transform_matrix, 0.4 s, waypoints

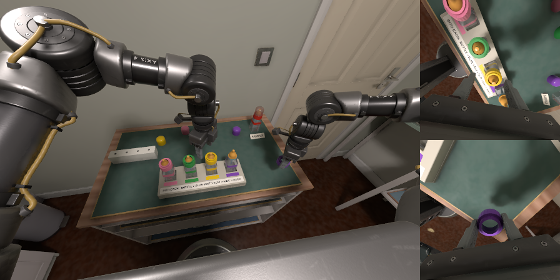R 425 -386 114, 1 0 -100, 80 -60 1, 50. L 463 -39 215, 1 -1 -100, 81 -59 1, 63. Base. Camera 127 -12 643, 66 -9 -75, -14 -99 0
right matrix: 0.599 0.800 0.011 0.425 0.801 -0.599 0.000 -0.386 0.007 0.009 -1.000 0.114; gripper: 0.050
left matrix: 0.593 0.805 0.005 0.463 0.805 -0.593 -0.006 -0.039 -0.002 0.008 -1.000 0.215; gripper: 0.063
base: 0.000 0.000 0.000

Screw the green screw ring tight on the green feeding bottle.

right matrix: -0.110 0.994 -0.002 0.410 0.994 0.110 0.002 -0.283 0.003 -0.002 -1.000 0.176; gripper: 0.045
left matrix: -0.265 0.964 0.003 0.463 0.964 0.265 -0.002 0.015 -0.003 0.002 -1.000 0.207
